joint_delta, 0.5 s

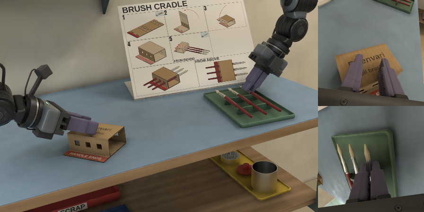R joints 2 59 -49 63 -30 29 -79, 303 -446 26, 29 56 -78, -35 -69 -63, 8. L joints 42 27 -98 58 -21 39 -159, 388 44 63, -12 -86 -49, -99 14 0, 30. Torso joints 663. Base. Camera -332 447 413, 71 -61 -37, -67 -74 -8

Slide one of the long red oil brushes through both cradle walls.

R431529568631553429592492 L499500499499500496500500 B500500500
